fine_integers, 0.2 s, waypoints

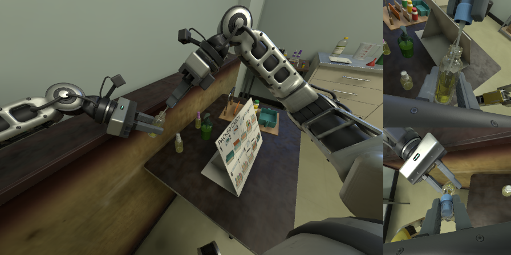R 425 -81 354, 6 68 -73, 79 -48 -38, 20. L 430 -27 274, -10 -84 -53, -99 10 2, 29. Base. Head -19 41. Camera 120 -27 527, 71 -25 -66, -33 -95 0
42533,-8090,35397,-22151,-10527,-4857,1986,42994,-2733,27359,15140,-16597,8130,2891,0,0,0,-3323,7205

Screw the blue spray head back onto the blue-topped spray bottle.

42636,-7175,34196,-22143,-10523,-4875,0,42994,-2729,27361,15139,-16595,8132,0,0,-1,0,-3320,7204
